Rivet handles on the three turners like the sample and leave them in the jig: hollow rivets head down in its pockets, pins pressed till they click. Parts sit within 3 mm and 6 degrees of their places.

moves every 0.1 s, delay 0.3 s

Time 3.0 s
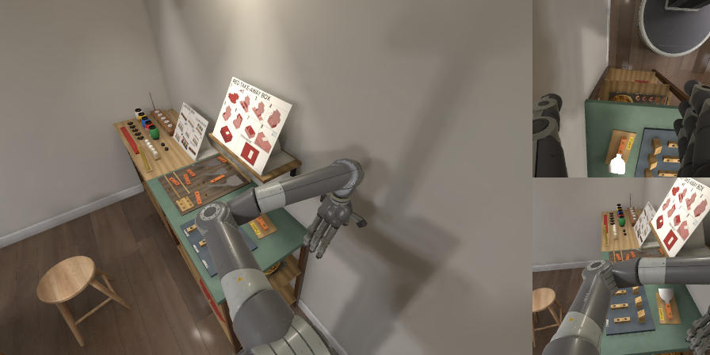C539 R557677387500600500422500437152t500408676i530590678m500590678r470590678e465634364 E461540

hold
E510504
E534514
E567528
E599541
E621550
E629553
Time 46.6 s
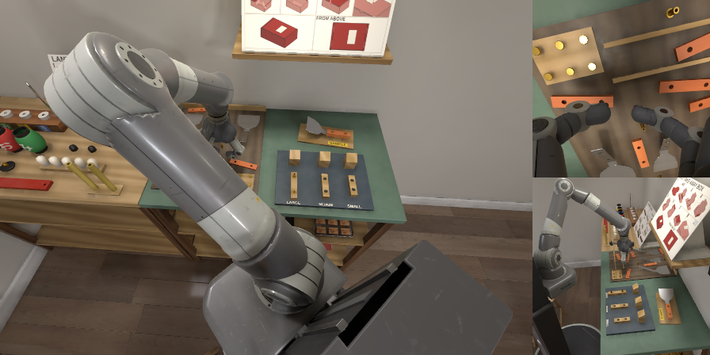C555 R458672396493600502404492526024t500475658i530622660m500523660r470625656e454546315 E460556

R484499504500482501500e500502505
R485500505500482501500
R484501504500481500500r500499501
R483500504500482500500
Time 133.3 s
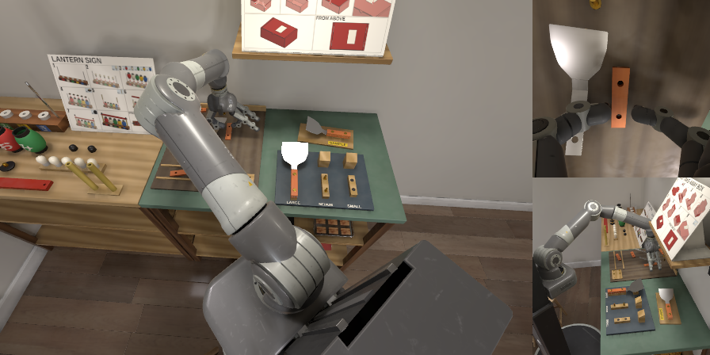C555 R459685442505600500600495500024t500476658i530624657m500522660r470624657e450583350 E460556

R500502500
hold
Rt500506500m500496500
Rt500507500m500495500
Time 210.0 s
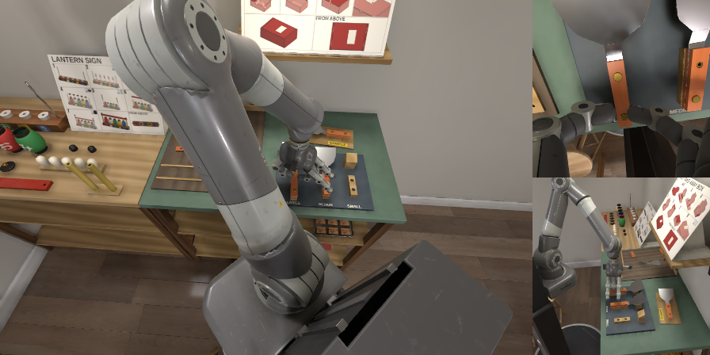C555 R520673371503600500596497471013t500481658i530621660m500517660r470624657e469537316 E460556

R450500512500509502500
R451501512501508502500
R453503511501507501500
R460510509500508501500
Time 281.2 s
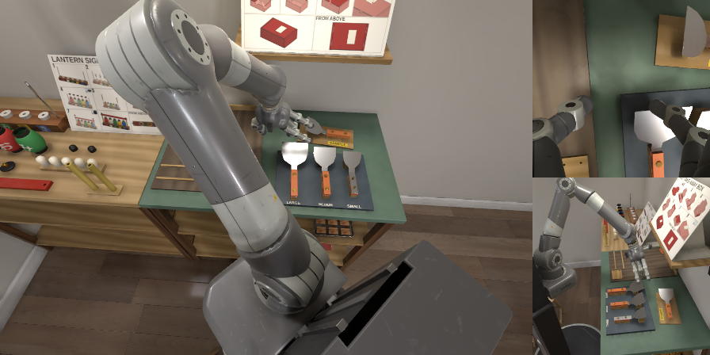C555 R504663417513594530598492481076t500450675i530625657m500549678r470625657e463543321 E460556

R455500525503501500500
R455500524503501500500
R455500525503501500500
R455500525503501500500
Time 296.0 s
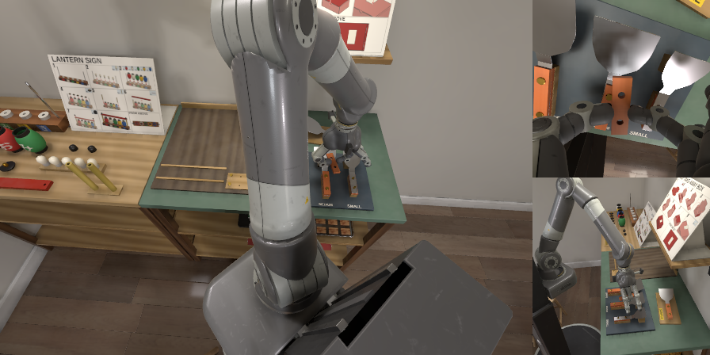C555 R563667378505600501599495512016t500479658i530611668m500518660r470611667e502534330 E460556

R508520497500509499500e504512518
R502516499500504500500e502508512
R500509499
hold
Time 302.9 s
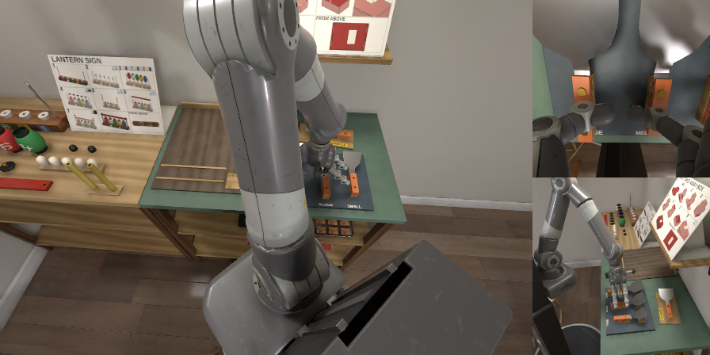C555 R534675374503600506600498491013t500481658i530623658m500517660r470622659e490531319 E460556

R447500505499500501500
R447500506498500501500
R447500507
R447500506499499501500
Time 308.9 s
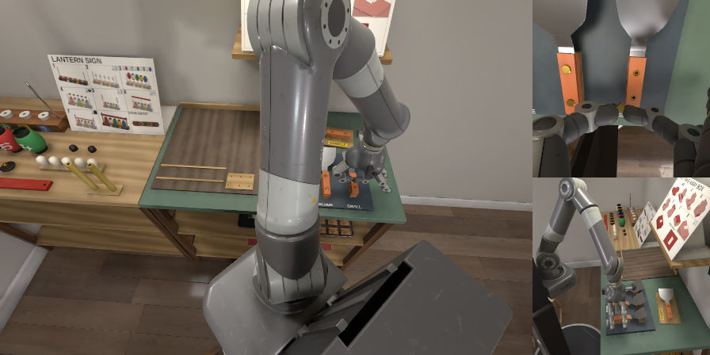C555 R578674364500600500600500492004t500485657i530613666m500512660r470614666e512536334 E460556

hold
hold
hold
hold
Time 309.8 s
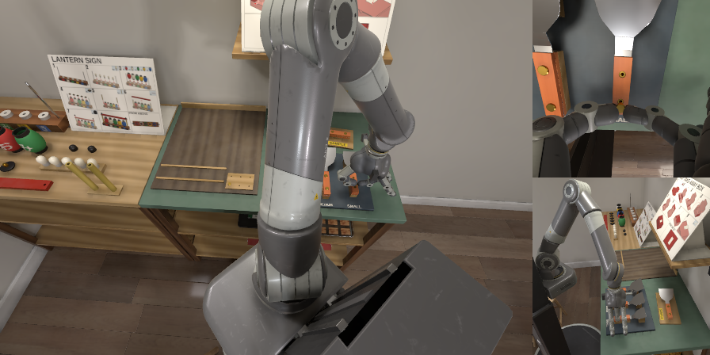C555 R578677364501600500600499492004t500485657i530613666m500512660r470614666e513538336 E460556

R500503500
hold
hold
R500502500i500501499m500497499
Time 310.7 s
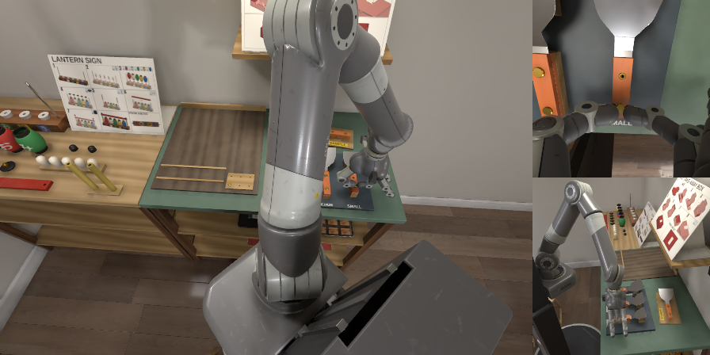C555 R578679364501600500600499492004t500485657i530614666m500512660r470614666e514539338 E460556

Rt500501500i500500499m500499500r500501499
R499501499t500499500i500502499m500501500r500500499
Rt500497500m500502500r500499501
R500500500t500496500m500503500r500497502
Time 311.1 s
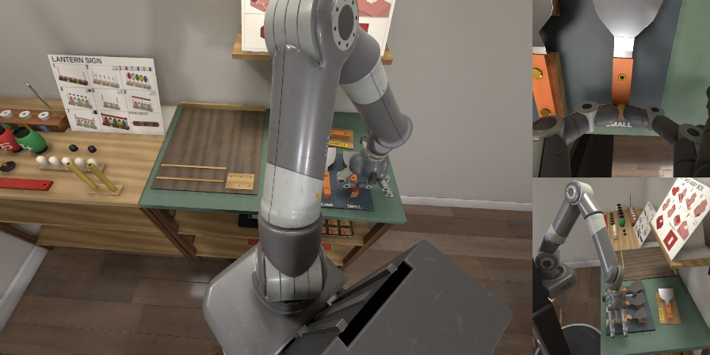C555 R579679364501600501600499492004t500485657i530612667m500513660r470615666e515539338 E460556

R500496501500500499500r500497503
R500492501500500497500i500502498m500503500r500502499
R499493500i500506495r500507494
Rt500499501i500508493r500511491
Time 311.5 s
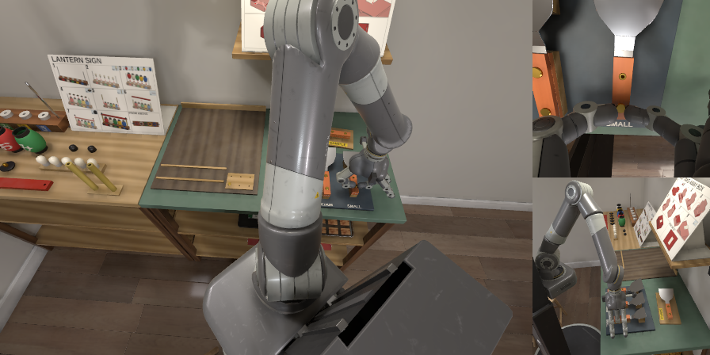C555 R578679364501600500600499492010t500482657i530614666m500515660r470610669e514539338 E460556

Ri500508494r500509492
Rr500510492
Ri500503497r500509492
Rr500506494
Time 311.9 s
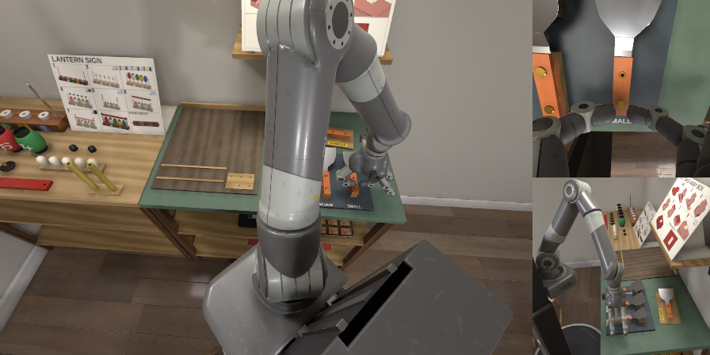C555 R578677364503600500600497492013t500481657i530620661m500517660r470616665e512538336 E460556

R501500500t500505500i500501499m500496501r500504496
hold
Rt500505500m500495500
Rt500504500m500495500
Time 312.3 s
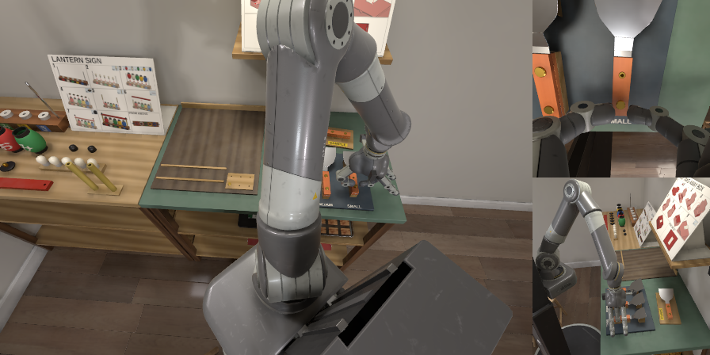C555 R578677364503600500600497492013t500480658i530624657m500517660r470621660e512538337 E460556

Rt500504500m500495500
Rt500504500m500495500
R500501500t500504500
R500505500t500500499m500498499r500504496
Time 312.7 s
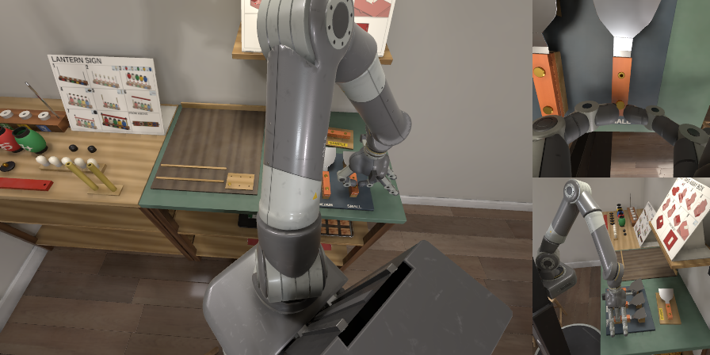C555 R579677364503600500600497492001t500486658i530625657m500510660r470620661e512538337 E460556

R500509500t500501499i500496503m500496498r500502498
R500511500t500501499i500493506r500499500
R500513500t500504499i500493506m500493497r500499501
R499511499t500506498i500492506m500489495r500498502
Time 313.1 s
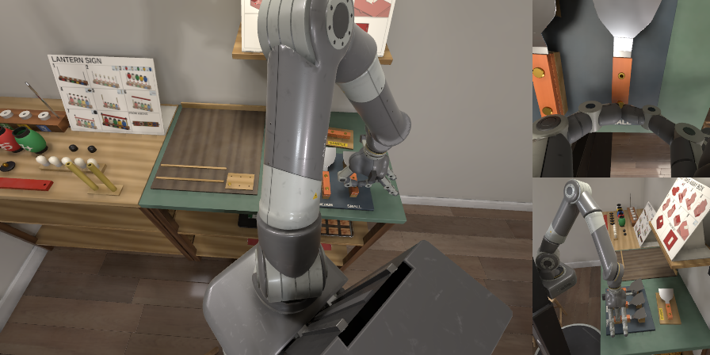C555 R579678364503600500600497492000t500488658i530625657m500509660r470620661e513538338 E460556

R499507499499500500500t500506498i500492506r500496503
Ri500492506r500494504
Ri500492505r500494504
Ri500492505r500494504
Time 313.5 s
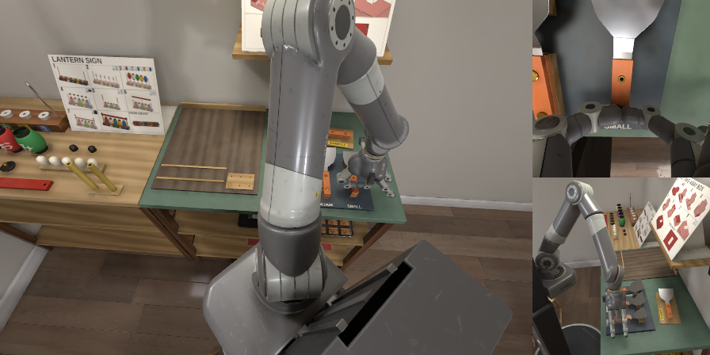C555 R579681365503600501600497492000t500489656i530616664m500508658r470616664e514539339 E460556

Ri500492505r500493504
R500506499i500493504
R500502499t500502500i500501499m500494498r500501499
R500496499t500496501i500514490m500503500r500513491
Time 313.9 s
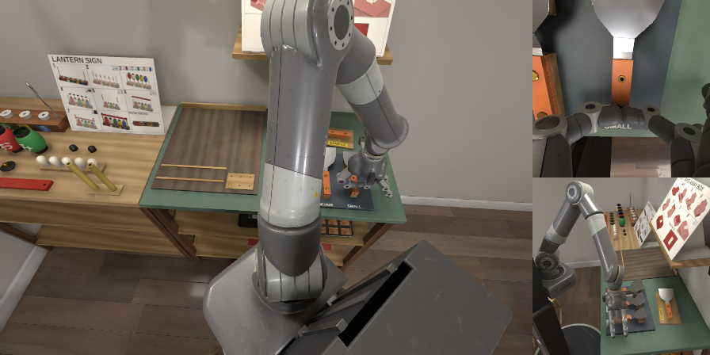C555 R579680365504600500600496492000t500489656i530606671m500508658r470609670e514539339 E460556

R499489499t500492502i500522484m500509502r500519486
R497483500i500518487m500509501
R483485501i500511492r500509492
R466491503
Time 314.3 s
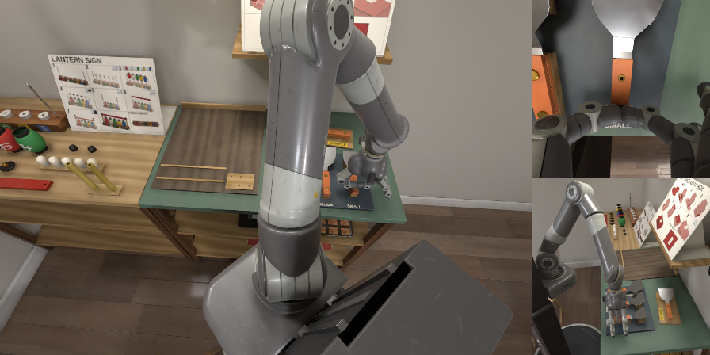C555 R578679364503600500600497492000t500487657i530610668m500509659r470612667e512538337 E460556

R453495504
R448498503500500501500
R447500503
R446501503
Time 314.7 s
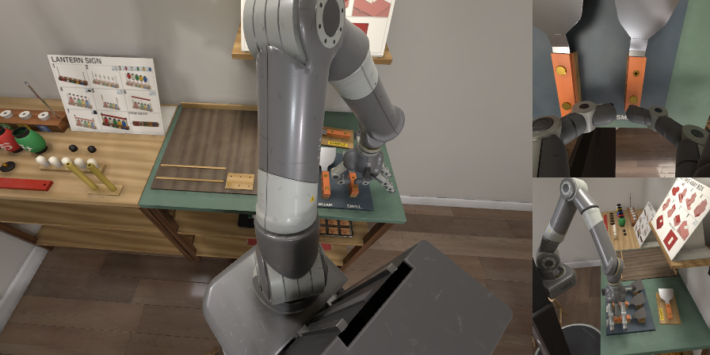C555 R568674365504600500600496492012t500482658i530625656m500517660r470624657e504533329 E460556

R446501503
R446500503
R446500504
R446500504
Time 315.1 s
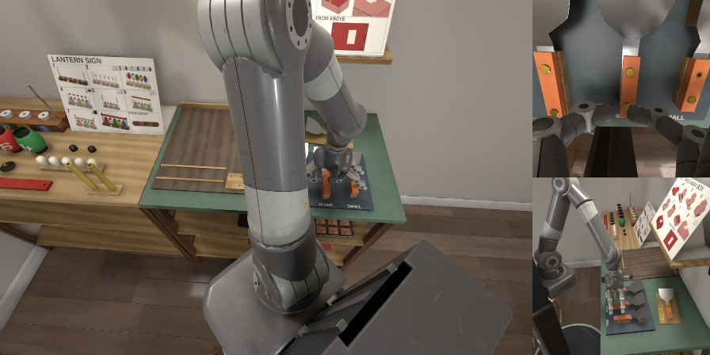C555 R544673367503600500600497492012t500481658i530625657m500517660r470624657e493530320 E460556

R446500504
R446500503500499502500e479501486
R446500503e480502487
R447500504
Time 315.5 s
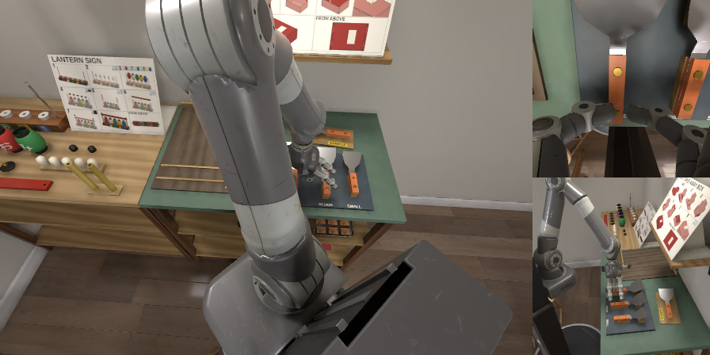C555 R521673368503600500600497492012t500481658i530625657m500517660r470624657e484530312 E460556

R447500504
R446500503
R445500503
R448502503500500501500
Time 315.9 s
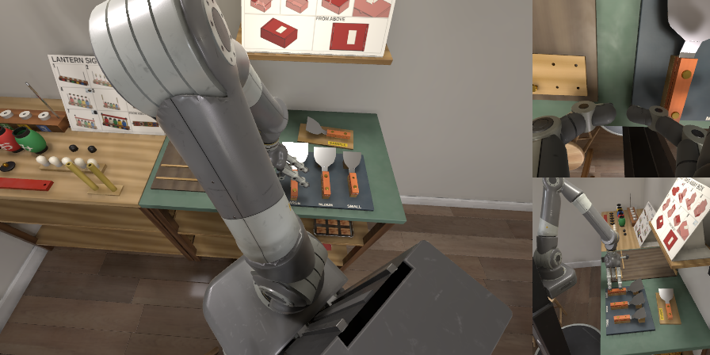C555 R497674370502600500600498493012t500481658i530625657m500517660r470624657e474531306 E460556

R455509503500500502500
R465516503
R481518502
R494515501
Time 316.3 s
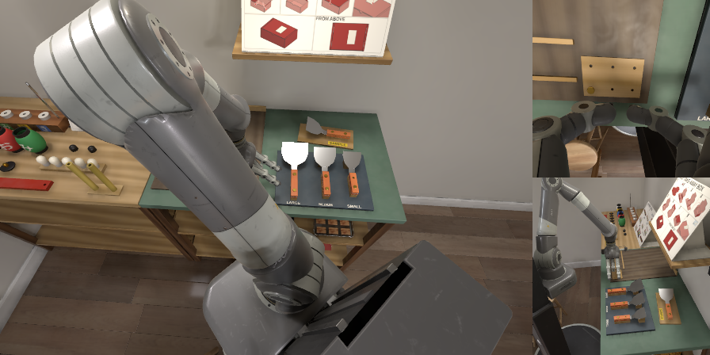C555 R473674372502600500600498493012t500481658i530625657m500517660r470624657e464536303 E460556

R501508500
hold
hold
hold
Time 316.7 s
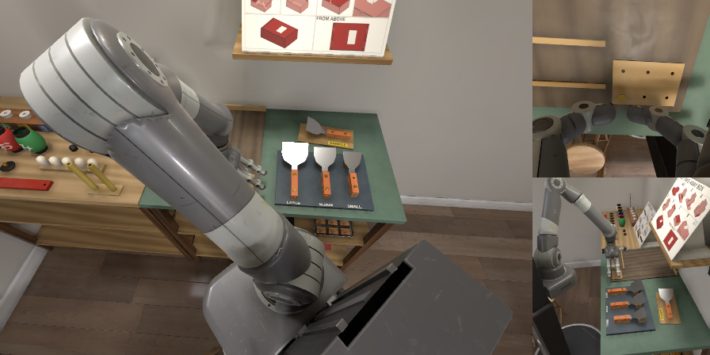C555 R466682372501600500600499493012t500481658i530625657m500517660r470624657e459539306 E460556

R501507500
R501513500
R500514501
R500511500
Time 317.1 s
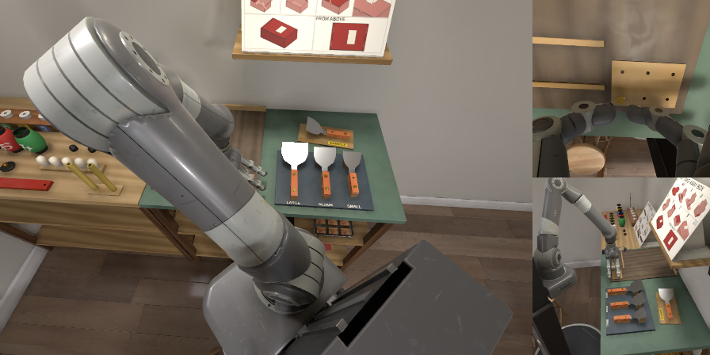C555 R466682372501600500600499493012t500481658i530625657m500517660r470624657e459540307 E460556

R501506500
R501502500
R500500500
Rt500505500m500496500
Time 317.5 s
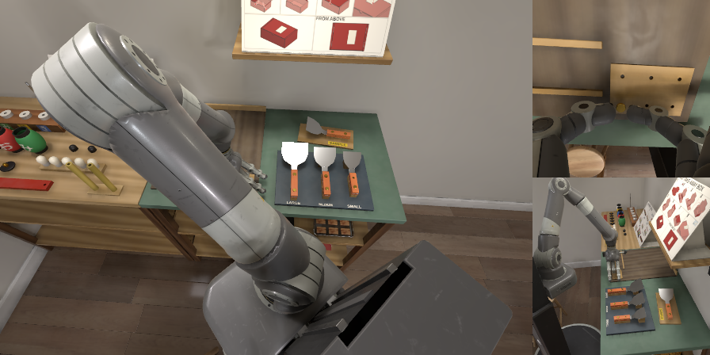C555 R466687372501600500600499493012t500481658i530625657m500517660r470624657e457542310 E460556

Rt500506500m500495500
hold
R500500500t500499500m500499500
Rt500500499i500498501m500497498r500499501
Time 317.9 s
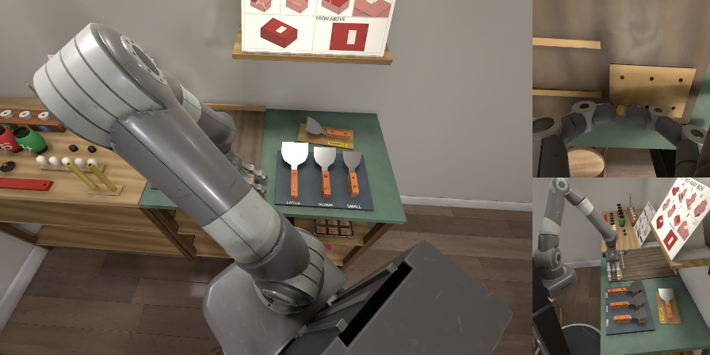C555 R466688372501600500600499493007t500484658i530625657m500514660r470624657e457542310 E460556

Ri500496504r500497503
Rt500502499i500495505r500496504
Ri500492506r500495504
Ri500495504r500493505
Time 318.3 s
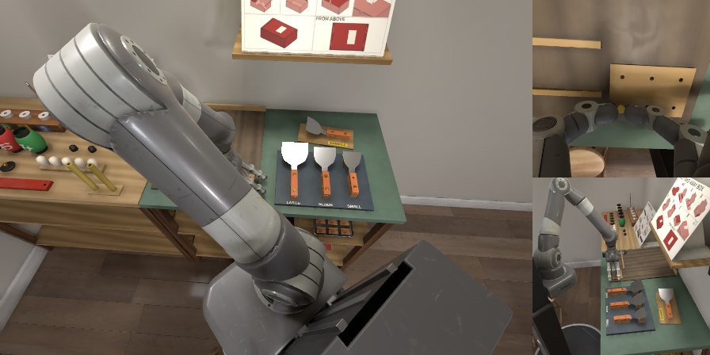C555 R466688372501600500600499493005t500485658i530622659m500513659r470623658e457542310 E460556

Rr500493505
hold
R500499500
R500493500r500497503
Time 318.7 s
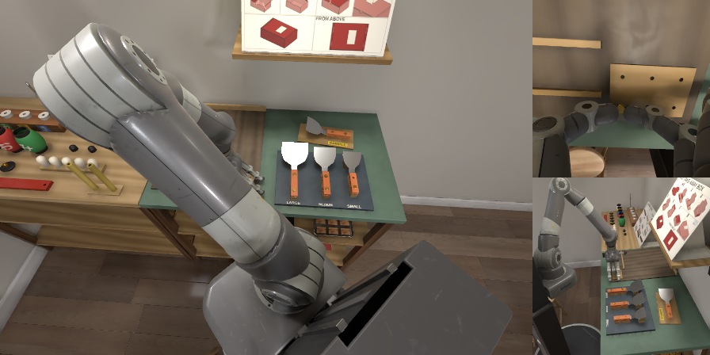C555 R466688372501600500600499493005t500485658i530613667m500513659r470616663e457542310 E460556

R500484500
R502473500r500497503
R507467500
R524471501
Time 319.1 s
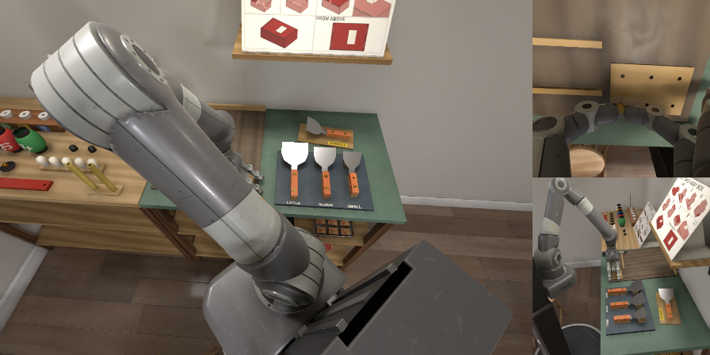C555 R466684372501600500600499493005t500485658i530613667m500513659r470613666e458540307 E460556

R541481501r500501499
R550490502
R552497501
R553500501m500498500r500499500
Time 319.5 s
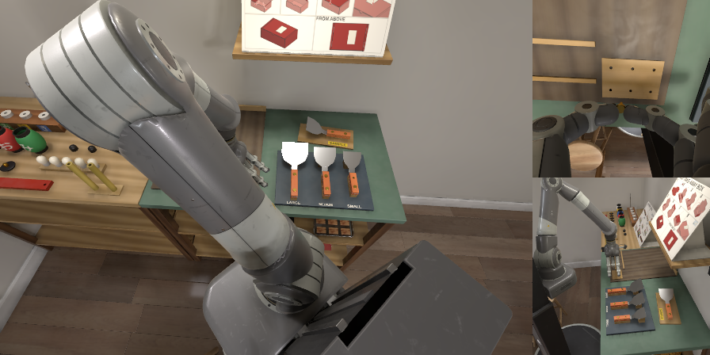C555 R476672372500600501600500493005t500485658i530613667m500513659r470611668e468533303 E460556

R553500502
R553500502
R553500501
R553500501
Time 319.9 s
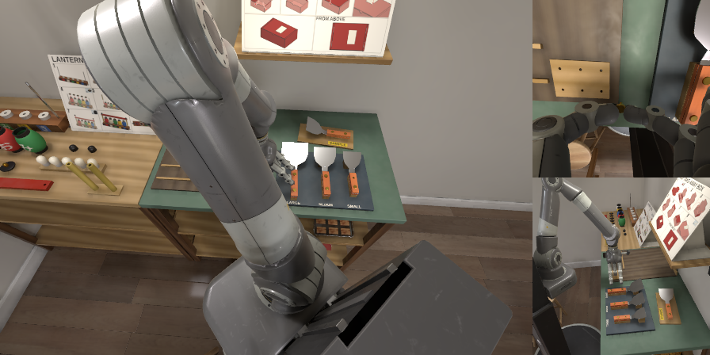C555 R499671373500600500600500493005t500485658i530613667m500513660r470611667e478530308 E460556

R553500501
R552500501
R552500502
R553500502
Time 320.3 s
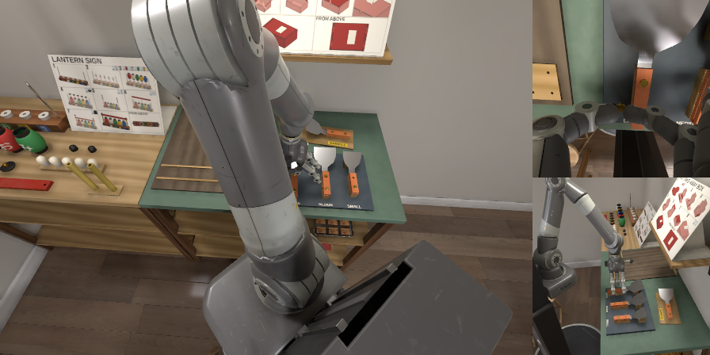C555 R523671373500600500600500493004t500485658i530613667m500513660r470611667e486530316 E460556

R553500501
R552500501
R553500501
R553500502
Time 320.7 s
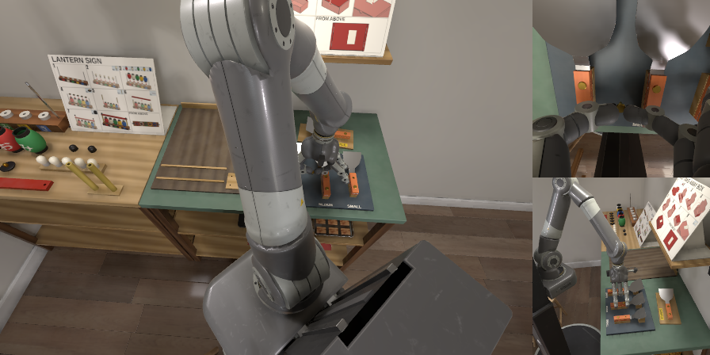C555 R546671374500600500600500493004t500485658i530613667m500513660r470611667e495533325 E460556

R551501501
R544504501
R536507501501500500500
R520510500
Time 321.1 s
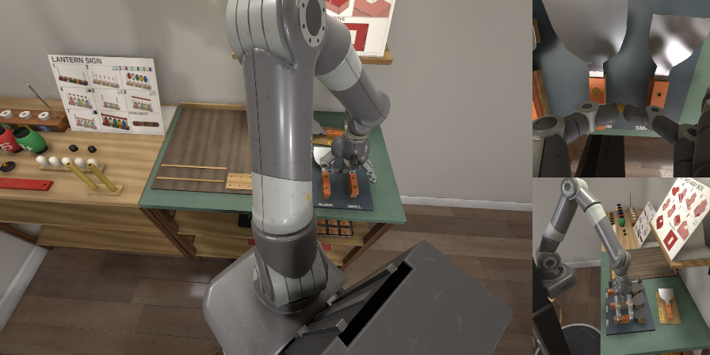C555 R569672374500600500600500493004t500485658i530613667m500513660r470611667e506537336 E460556

R506511500
R499507500
hold
hold
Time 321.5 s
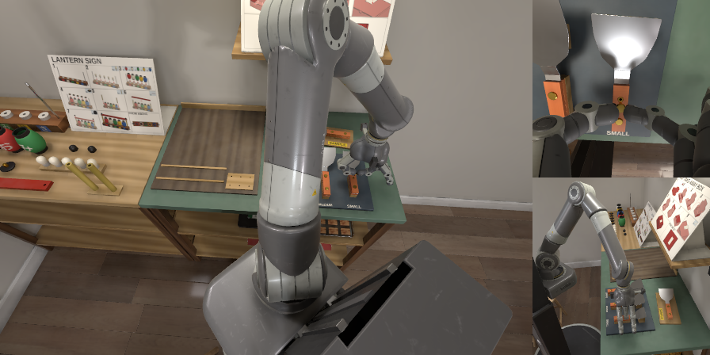C555 R579676374499600500600501493004t500485658i530613667m500513660r470611667e513541341 E460556

hold
Rm500497498
hold
R500501499
R500502499
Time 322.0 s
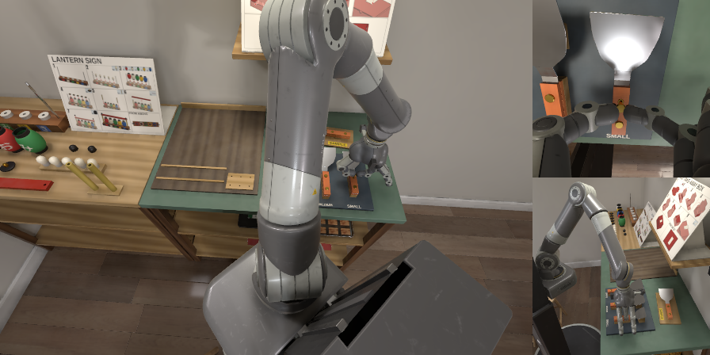C555 R579676374500600501600500493004t500485658i530613667m500513660r470611667e513541342 E460556

R500503499
R500503500
R500503500
R500503500
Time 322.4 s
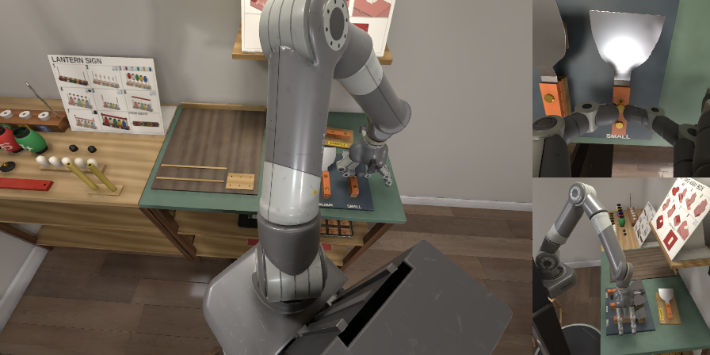C555 R579677374500600501600500493004t500485658i530613667m500513660r470611667e513542342 E460556

hold
hold
R500503500t500502499m500496498
R500505500t500503499m500495498
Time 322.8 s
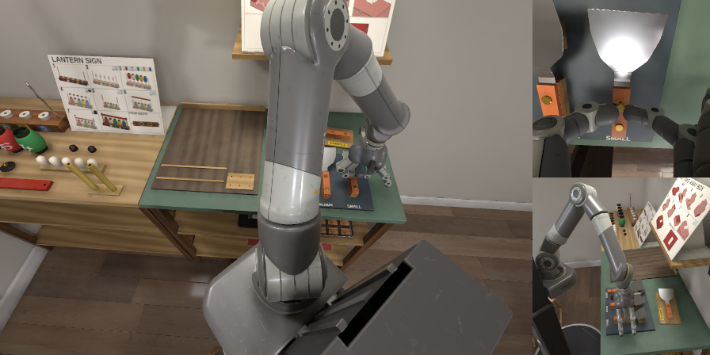C555 R579678374500600501600500493004t500485658i530613667m500512660r470611667e513542343 E460556

R500506500
R500506500r500501500
R500506500
Ri500503498m500496499
